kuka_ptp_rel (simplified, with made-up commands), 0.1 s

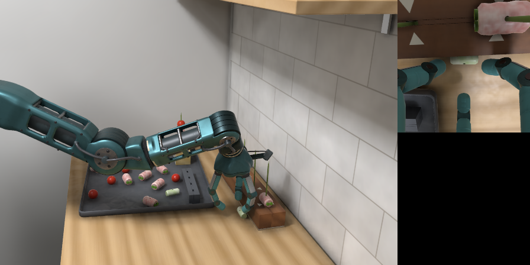R joints 14 55 55 39 -91 114, 678 -73 41, 8 0 -100, -52 -85 -4, 52, tips 0 -34 153, 29 17 153, -30 17 153. Torso joints 603. Base. Camera 355 -980 587, 22 91 -35, 97 -24 1

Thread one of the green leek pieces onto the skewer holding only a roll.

PTP_REL {A1 0.07, A2 -0.20, A3 -0.87, A4 0.03, A5 0.79, A6 -0.72}
